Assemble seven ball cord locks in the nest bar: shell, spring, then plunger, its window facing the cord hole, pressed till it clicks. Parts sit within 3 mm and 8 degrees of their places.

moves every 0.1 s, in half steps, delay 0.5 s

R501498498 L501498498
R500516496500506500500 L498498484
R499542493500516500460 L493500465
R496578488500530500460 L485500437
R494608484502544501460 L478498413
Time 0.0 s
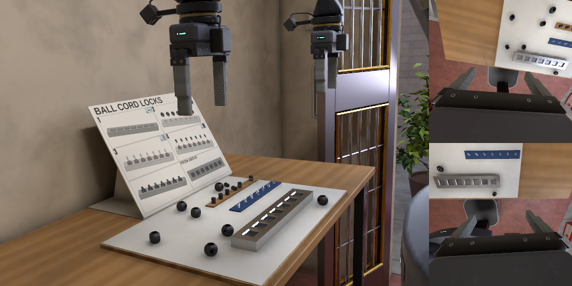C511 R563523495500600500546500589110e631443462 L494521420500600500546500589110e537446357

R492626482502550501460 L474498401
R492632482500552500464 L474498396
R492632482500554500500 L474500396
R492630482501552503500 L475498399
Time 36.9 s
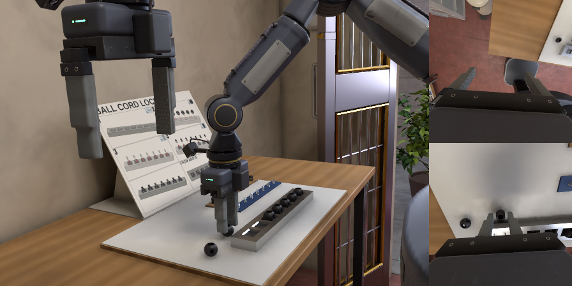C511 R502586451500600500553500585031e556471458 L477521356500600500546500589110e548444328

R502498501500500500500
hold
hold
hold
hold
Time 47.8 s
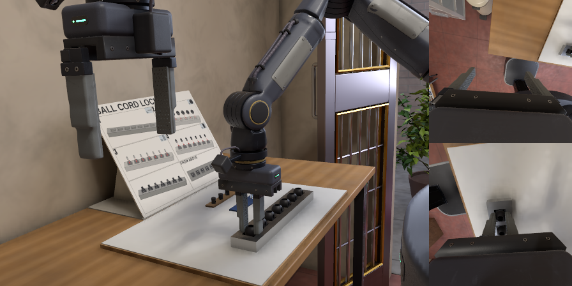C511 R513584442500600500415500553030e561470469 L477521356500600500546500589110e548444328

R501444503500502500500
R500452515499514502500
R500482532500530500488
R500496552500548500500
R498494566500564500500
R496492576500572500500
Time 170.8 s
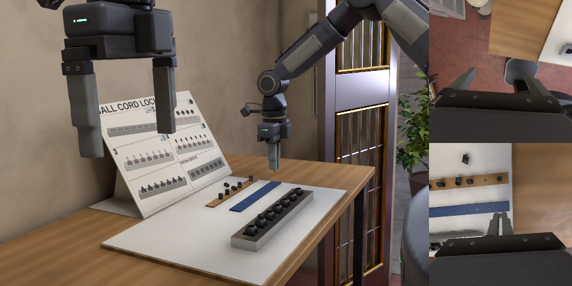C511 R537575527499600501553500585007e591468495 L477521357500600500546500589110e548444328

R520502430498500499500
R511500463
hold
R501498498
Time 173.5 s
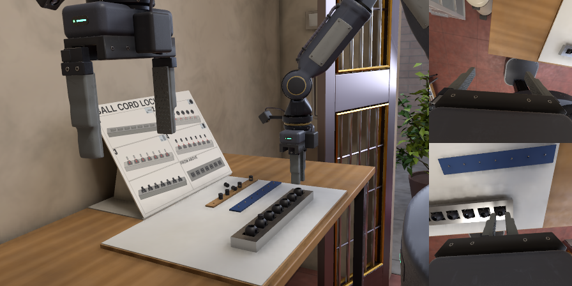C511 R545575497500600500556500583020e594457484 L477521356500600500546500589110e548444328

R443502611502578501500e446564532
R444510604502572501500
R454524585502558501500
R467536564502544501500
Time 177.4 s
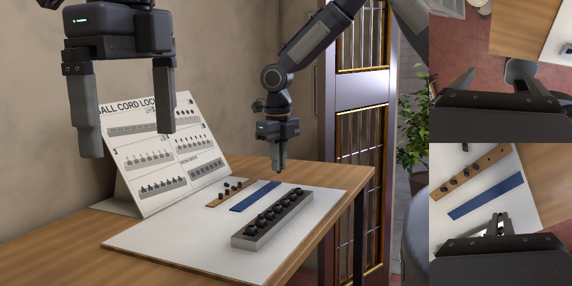C511 R540573506500600501574500567011e592458485 L477521356500600500546500589110e548444328

hold
R502500501500500500500
R502502501
R503510499
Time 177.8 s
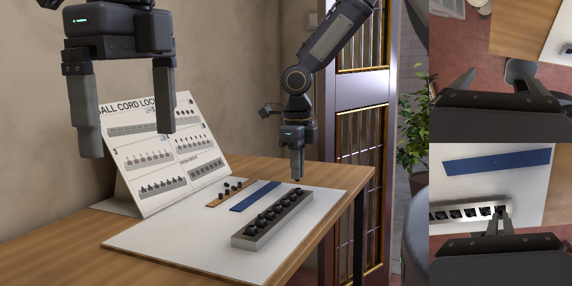C511 R546574495500600500553500585011e596455482 L477521356500600500546500589110e548444328

R503520499500498500500
R503522499
R503516499
R503512499
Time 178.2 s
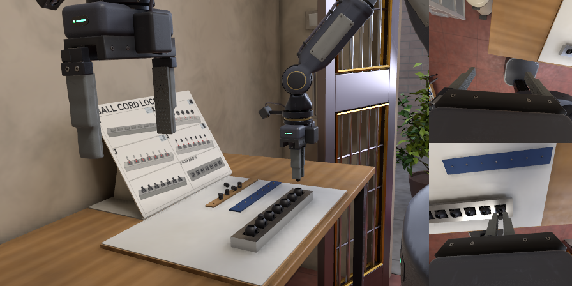C511 R546574495500600500553500585011e596456483 L477521356500600500546500589110e548444328

R503512499
R502514501
R502514501
R503512499
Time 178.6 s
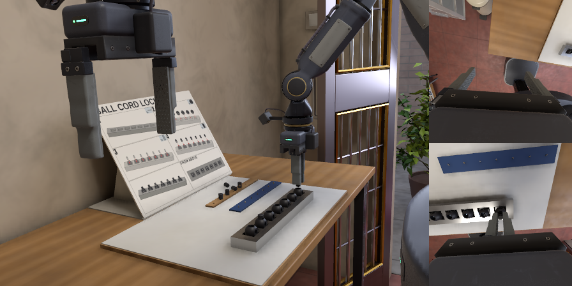C511 R546578495500600500552500585011e593458484 L477521357500600500546500589110e548444328

R503516499
hold
R503510499
R503504499
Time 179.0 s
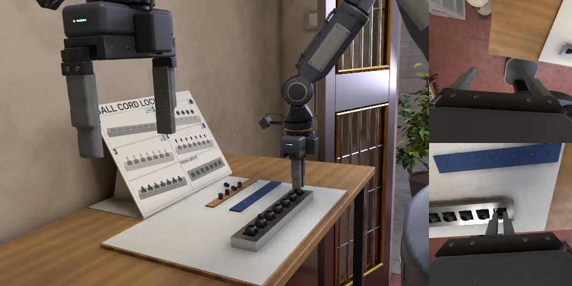C511 R546580495500600500552500585011e592459485 L477521356500600500546500589110e548444328

R503496499498500499512
R503494499
hold
hold
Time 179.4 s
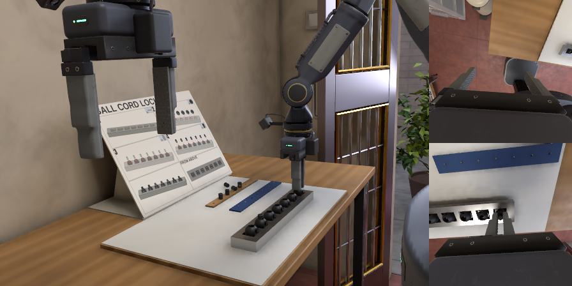C511 R546581495500600500552500585011e591459485 L477521356500600500546500589110e548444328

hold
hold
hold
hold
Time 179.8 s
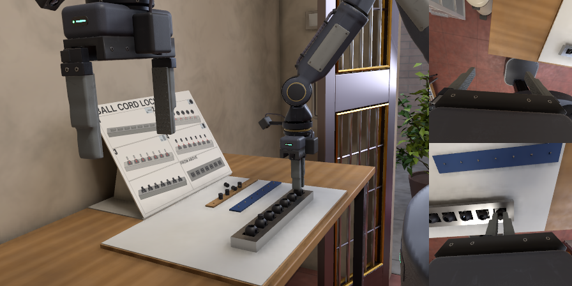C511 R546580495500600500552500585011e592459485 L477521357500600500546500589110e548444328

R503480499
R499464502502504501500
R486470514502516501500
R468488530500532500500e485514509
R444496552498554499500
R429494568500572500500
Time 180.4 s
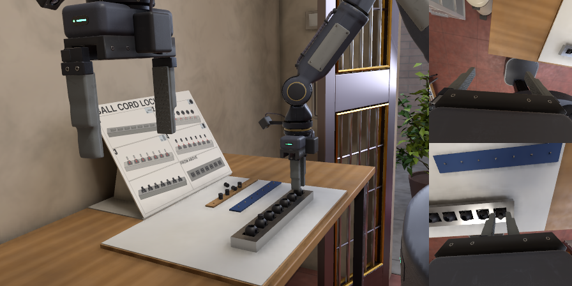C511 R546580495500600499552500585023e593458484 L477521357500600500546500589110e548444328

R422494574500578500500
R422498574500578500500
R422502574502578501500
R423508572502576501500
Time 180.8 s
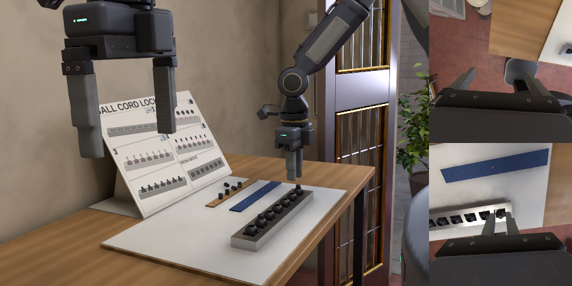C511 R542575499500600500565500576023e591459485 L477521356500600500546500589110e548444328

R437524558502562501500
R454538544502546501500
R477528523501526503500
hold
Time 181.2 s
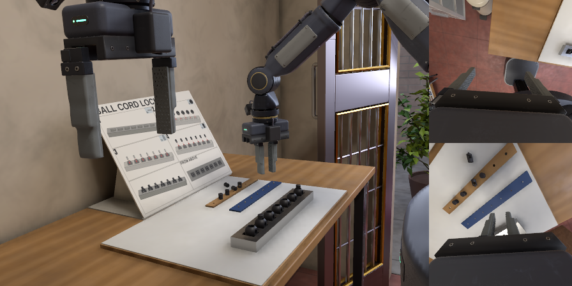C511 R525575515501600499596500529023e578469487 L477521357500600500546500589110e548444328

hold
hold
R500512500
R500524500500498500500
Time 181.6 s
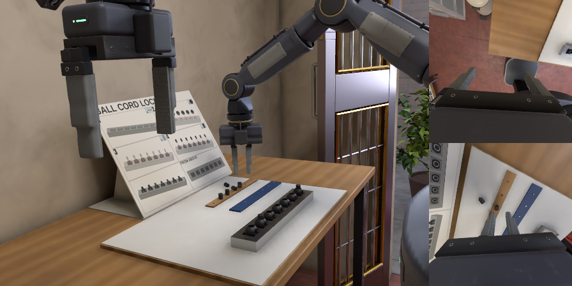C511 R513580526501600500599499489023e568481489 L477521357500600500546500589110e548444328

R503526499
R503520499
R503512499
hold
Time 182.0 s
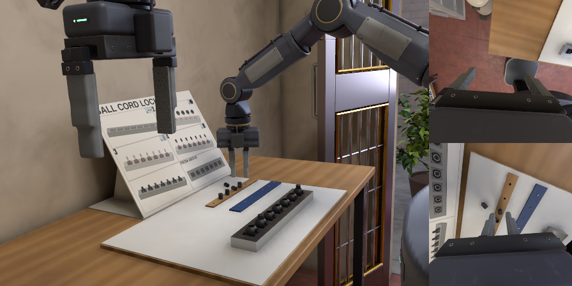C511 R512581526500600500599500487023e568481489 L477521356500600500546500589110e548444328

hold
R501498498500500500484
hold
hold
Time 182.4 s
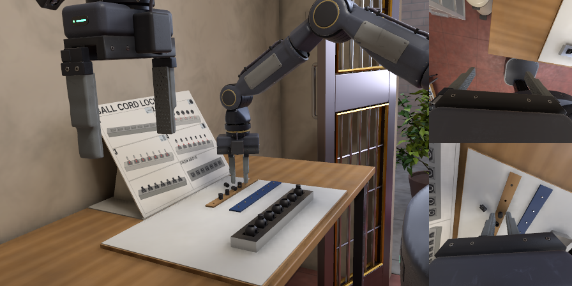C511 R512586526500600500599500488023e567483490 L477521357500600500546500589110e548444328

hold
hold
hold
hold
hold
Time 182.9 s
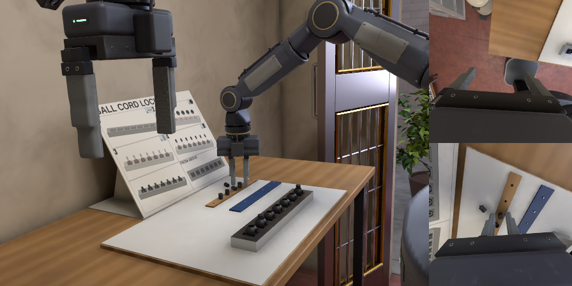C511 R512586526500600500599500488013e566483490 L477521356500600500546500589110e548444328

R502470501
R503442497500498500500
R515436480502484501500
R530450458501466498500
R548466431500446500500
R562482413498432499500
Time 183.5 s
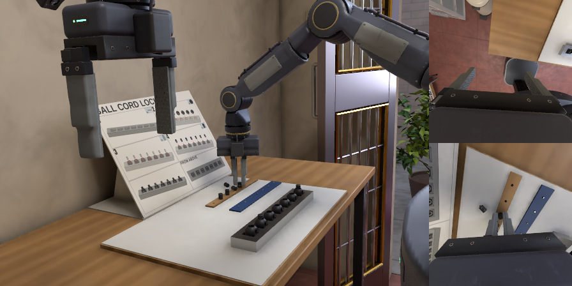C511 R512586526500600500599500488011e567482490 L477521357500600500546500589110e548444328

R568494403500422500500e559444488
R568498403501420498500
R571502402499420497500
R567506407498424499500
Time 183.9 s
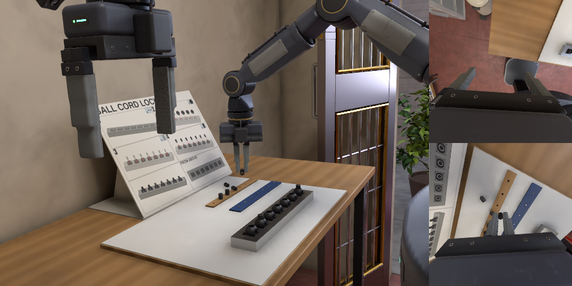C511 R516574521500600500600500504010e574471486 L477521356500600500546500589110e548444328

R556504423498438499500
R541500443500454500500
R522498468500474500500
hold
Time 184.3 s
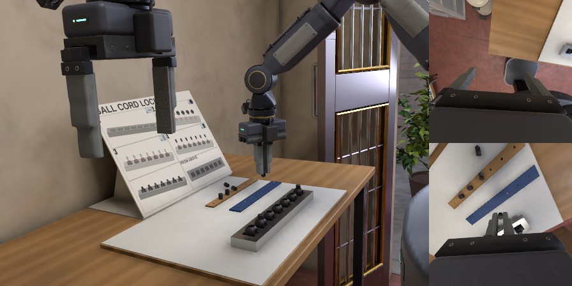C511 R530573501500600501583500556010e586460483 L477521356500600500546500589110e548444328

hold
hold
hold
hold
